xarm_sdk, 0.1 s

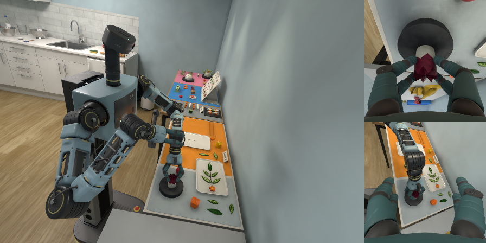R 371 -108 358, 32 74 -59, 93 -13 34, 112, tips 19 -66 131, 19 66 131, -19 66 131, -19 -66 131. L 412 -49 75, 16 -40 -90, 93 36 1, 29, tips 19 22 130, 19 -22 130, -19 -22 130, -19 23 130. Base. Camera 537 -728 827, -16 85 -51, 95 27 15
right.set_servo_cartesian([371.1, -107.6, 357.6, 150.4, -46.9, 104.6])
right.set_gripper_position(850)
right.move_thumb(18.6, -65.8, 131.2)
right.move_index(18.6, 65.7, 131.2)
right.move_middle(-18.6, 65.7, 131.2)
right.move_ring(-18.6, -65.7, 131.2)
left.set_servo_cartesian([412.2, -49.3, 75.4, 179.6, 25.5, 111.1])
left.set_gripper_position(218)
left.move_thumb(18.7, 22.5, 130.5)
left.move_index(18.6, -22.3, 130.1)
left.move_middle(-18.6, -22.3, 130.1)
left.move_ring(-18.6, 22.9, 130.3)
base.move(0.0, 0.0, 0.0)

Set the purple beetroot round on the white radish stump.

right.set_servo_cartesian([371.3, -107.6, 357.5, 150.4, -46.9, 104.6])
left.set_servo_cartesian([412.1, -49.5, 75.7, 179.7, 25.4, 111.2])
left.set_gripper_position(203)
left.move_thumb(18.7, 23.5, 130.5)
left.move_index(18.6, -21.3, 130.1)
left.move_middle(-18.6, -21.3, 130.1)
left.move_ring(-18.6, 22.9, 129.3)
base.move(-0.3, 0.0, 0.0)
